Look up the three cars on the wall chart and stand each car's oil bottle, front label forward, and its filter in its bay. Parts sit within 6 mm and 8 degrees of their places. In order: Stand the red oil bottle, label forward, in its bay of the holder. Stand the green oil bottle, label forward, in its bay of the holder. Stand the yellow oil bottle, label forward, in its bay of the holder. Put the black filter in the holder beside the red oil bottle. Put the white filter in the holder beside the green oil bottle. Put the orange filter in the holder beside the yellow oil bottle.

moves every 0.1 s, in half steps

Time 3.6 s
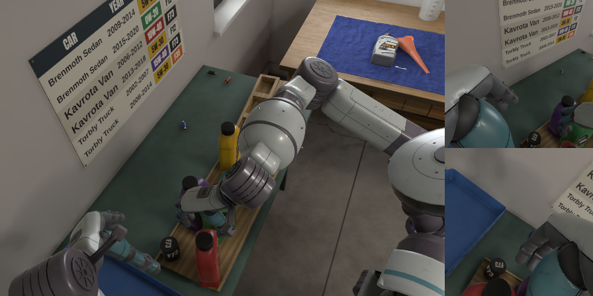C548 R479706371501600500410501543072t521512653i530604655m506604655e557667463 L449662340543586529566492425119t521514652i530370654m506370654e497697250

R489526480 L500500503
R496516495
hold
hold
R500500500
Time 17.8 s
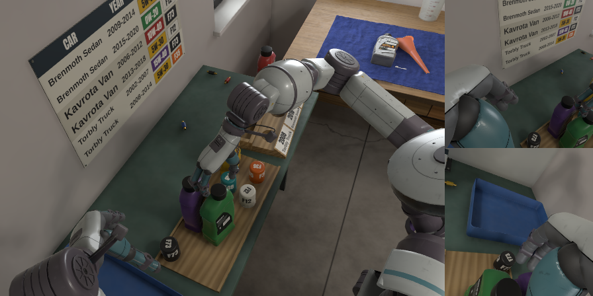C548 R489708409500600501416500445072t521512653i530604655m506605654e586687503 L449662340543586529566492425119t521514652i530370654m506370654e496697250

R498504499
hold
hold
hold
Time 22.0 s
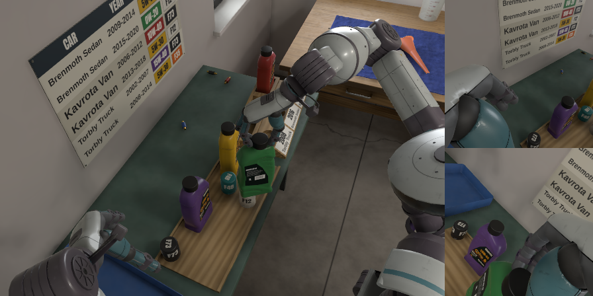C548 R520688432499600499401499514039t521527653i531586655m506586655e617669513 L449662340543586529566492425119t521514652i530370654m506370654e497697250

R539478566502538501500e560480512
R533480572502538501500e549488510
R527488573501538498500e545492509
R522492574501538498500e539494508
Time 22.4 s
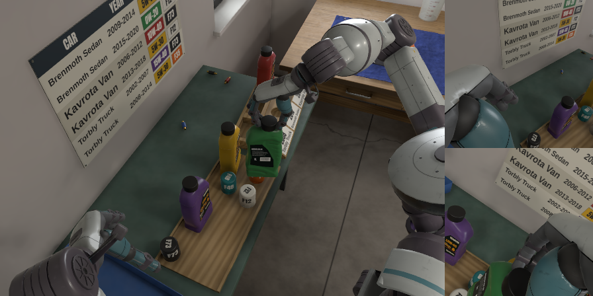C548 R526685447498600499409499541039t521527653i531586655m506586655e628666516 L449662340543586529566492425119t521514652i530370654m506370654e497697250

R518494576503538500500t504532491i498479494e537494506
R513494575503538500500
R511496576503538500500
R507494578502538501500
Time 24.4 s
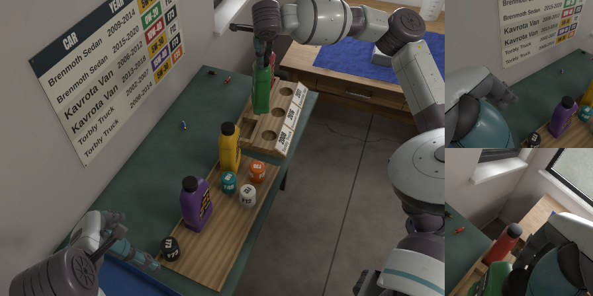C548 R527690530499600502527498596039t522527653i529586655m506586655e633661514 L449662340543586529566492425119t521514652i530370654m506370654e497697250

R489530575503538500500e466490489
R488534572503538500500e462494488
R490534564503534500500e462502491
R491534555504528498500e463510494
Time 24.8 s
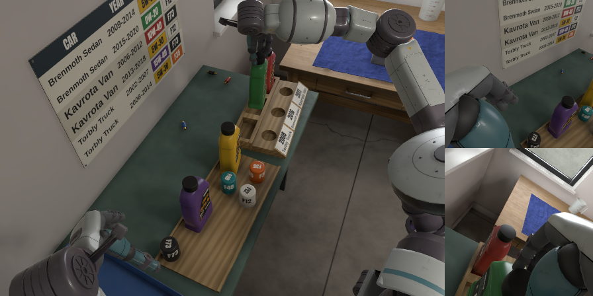C548 R525698545500600503552498586039t522527653i529586655m506586655e625660513 L449662341543586528566492425119t521514652i530370654m506370654e497697250

R493532541504522498500e471514497
R495530528503516500500e478516500
R499520516502510501500e487510501
R501512506e494504501
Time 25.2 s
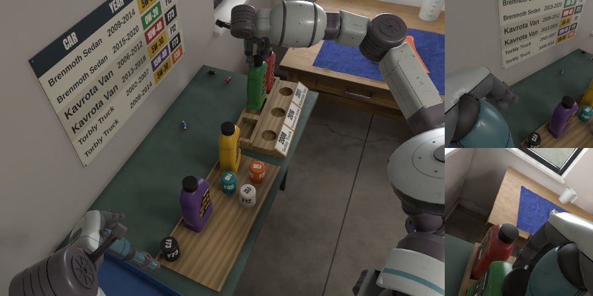C548 R524705551501600503560497580039t522527653i529586655m506586655e620664513 L449662341543586528566492425119t521514652i530370654m506370654e497697250

R501500498503502500500e498500499
Re498500499
hold
hold
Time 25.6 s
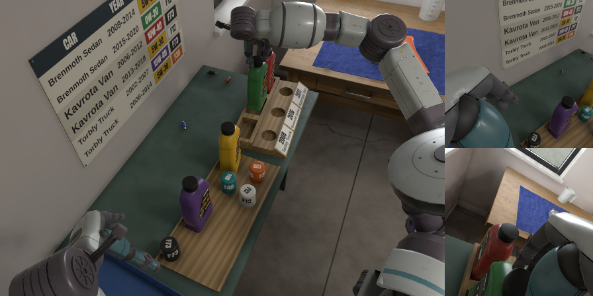C548 R524706551501600504561496579039t522527653i529586655m506586655e620664513 L449662340543586529566492425119t521514652i530370654m506370654e497697250

hold
hold
hold
R502490497t502532491m501488496
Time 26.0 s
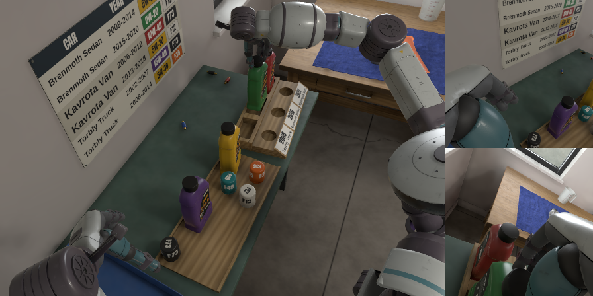C548 R524706551501600504561496579039t522527653i529586655m506586655e620664513 L449662341543586528566492425119t521514652i530370654m506370654e497697250

hold
hold
hold
R500498497
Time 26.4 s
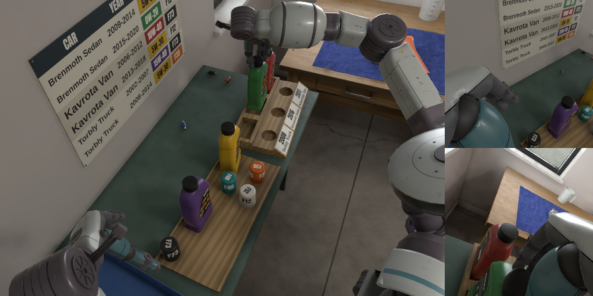C548 R524705551501600504561496579039t522527653i529586655m506586655e620664513 L449662341543586528566492425119t521514652i530370654m506370654e497697250

R500504497498500499500
R498506499
R498506499
R501508498
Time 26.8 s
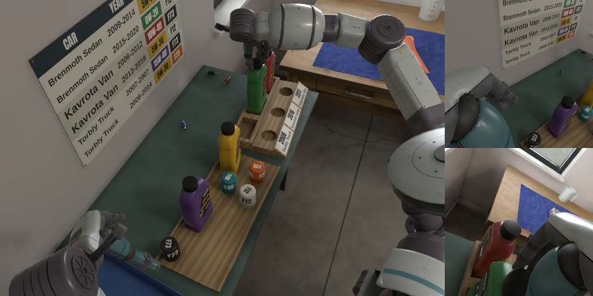C548 R523708550501600503561497579039t522527653i529586655m506586655e620665513 L449662341543586528566492425119t521514652i530370654m506370654e497697250

R501512498
R501516498
R501520498
R501522498
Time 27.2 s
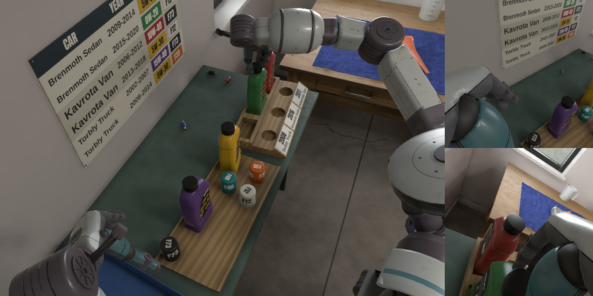C548 R524713550501600503561497579039t522527653i529586655m506586655e620667514 L449662341543586529566492425119t521514652i530370654m506370654e497697250

R501522498500500500500
R501516498e502502501
R501508498e503498500
hold
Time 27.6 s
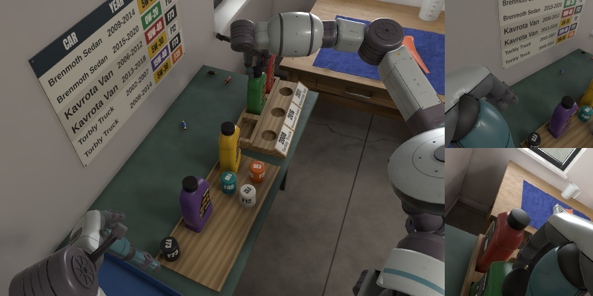C548 R524718551501600503561497579039t522527653i529586655m506586655e621669515 L449662341543586528566492425119t521514652i530370654m506370654e497697250

hold
R501496498
hold
R501502498t501525494i500484496m500491497
R500500497500500500500t500508499i500494499m500497499
Rt500499500i499500500m500501500
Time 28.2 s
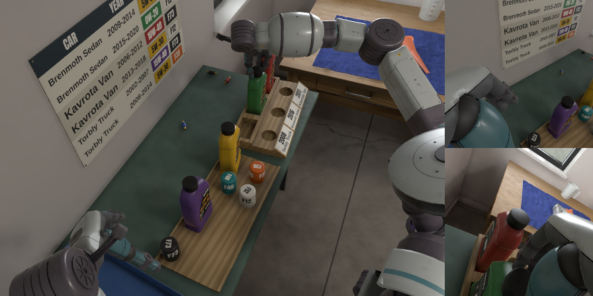C548 R524718550501600503561497579040t522526653i530586655m506586655e621669515 L449662340543586529566492425119t521514652i530370654m506370654e497697250

R498500499i499501500
R500498500i500501500m500501500
R500496500t500499500
R501490498t500497500i500502500m500502500
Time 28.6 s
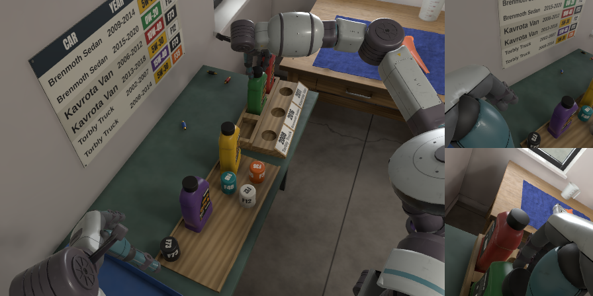C548 R524717550501600503561497579044t522525653i530589655m506589655e620669515 L449662340543586529566492425119t521514652i530370654m506370654e497697250

R498478496500498500500t500494499i500506499m501507499
R497464490500494500500t500492500i500510499m501511499
R493450475500486500500t500491500i500511499m500511499
R487442459500478500500t500491500i500510500m500510500
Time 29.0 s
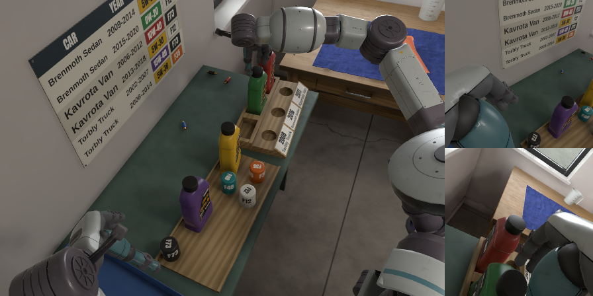C548 R522709547501600503555497584064t522516653i530600654m506601654e621666514 L449662340543586529566492425119t521514652i530370654m506370654e497697250

R481442440500470500500t500495500m499505500
R474448428500464500500
R472456422499462502500
R472466422497460500500e507474490
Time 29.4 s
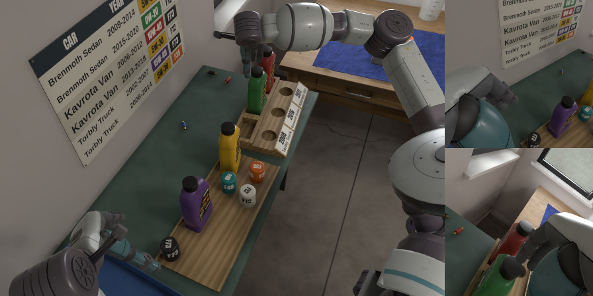C548 R517698531500600503531497595072t521512653i530604654m505604654e623660512 L449662340543586529566492425119t521514652i530370654m506370654e497697250

R472474422498460499500
R472478422498462499500
R470482421497462500500
R469488422497462500500
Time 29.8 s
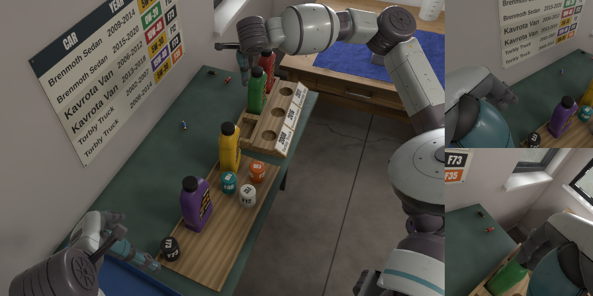C548 R511694514500600502503498600072t522512653i530604654m505604654e623656510 L449662340543586529566492425119t521514652i530370654m506370654e497697250

R469492422497462500500
R469496422499462502500
R467500421499460502500e492494494
R469504422497462500500e489496495
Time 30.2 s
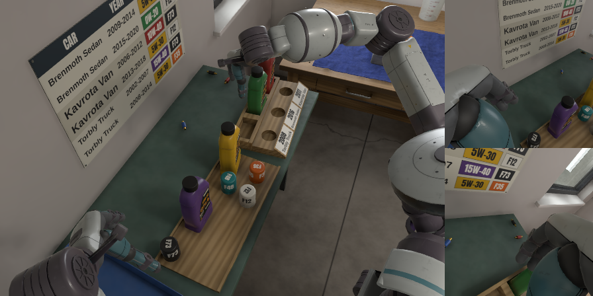C548 R504694497500600502474498596072t522512653i530604654m505604654e621655509 L449662340543586529566492425119t521514652i530370654m506370654e497697250

R469512422497462500500e485502497
R469524422497462500500e484508499
R470536428498462499500
R473542434497466500500
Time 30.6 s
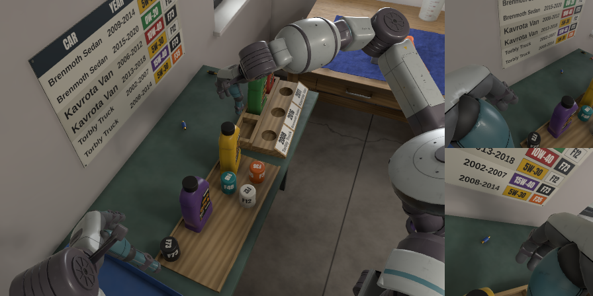C548 R498699481500600502448499585072t522512653i530604654m505604654e617656508 L449662340543586529566492425119t521514652i530370654m506370654e497697250

R478546448499472502500
R485544462499480502500
R493536478497488500500
R497524490497494500500
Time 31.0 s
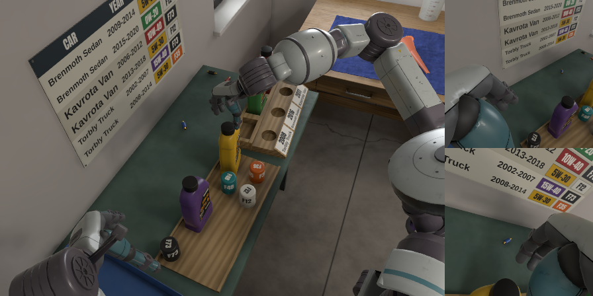C548 R495707474500600501437499578072t522512653i530604654m505604654e614661509 L449662340543586529566492425119t521514652i530370654m506370654e497697250

R498512499
R500506500
R500502500500500500500
R500500500
Rt500504500i500498500m500498500
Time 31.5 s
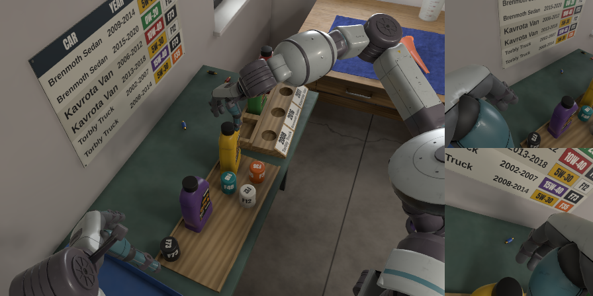C548 R495709474500600501437499577072t522512653i530604654m505604654e614662509 L449662340543586529566492425119t521514652i530370654m506370654e497697250

R500508500t500507500i500495500m500495500
R499520502i500495500
R499530502t500505500i500495500m500495500
R499534502t500503500i500495500m500495500
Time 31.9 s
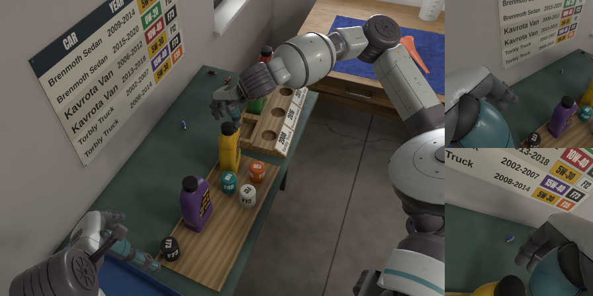C548 R495712474500600501437499577060t522519653i530599654m505599654e614663510 L449662340543586529566492425119t521514652i530370654m506370654e497697250

R500534500t500503500i500495500m500495500e500506503
R500530500t500503500i500495500m500495500e500506503
R501520498t500503500i500495500m500495500
R500512500t500504500i500495500m500495500
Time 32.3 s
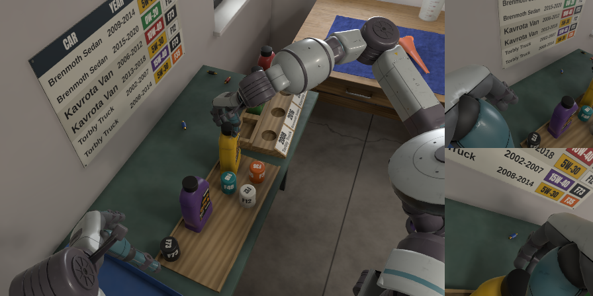C548 R495718474500600501437499577050t522522653i530593654m506593654e613665511 L449662340543586529566492425119t521514652i530370654m506370654e497697250

R500506500i500496500m500495500
R500504500t500504500i500496500m500495500
Rt500504500i500496500m500495500
Rt499504500i500501500m500501500
Rt500510498i500494499m500497499
Rt502522495i500486497m501493498
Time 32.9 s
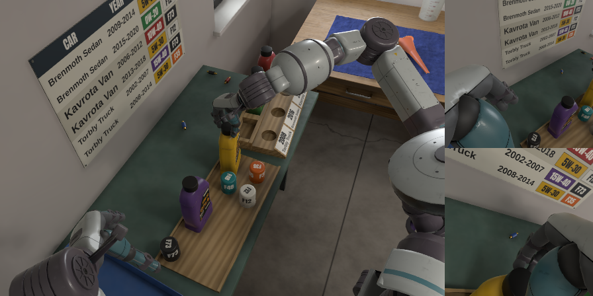C548 R495719474500600501437499577043t522526653i530589655m505588655e613666511 L449662340543586529566492425119t521514652i530370654m506370654e497697250

Rt503531491i500479494m501488496
hold
Rt503532491i499479494m500487496
hold
Rt502529492i499481495m500489497
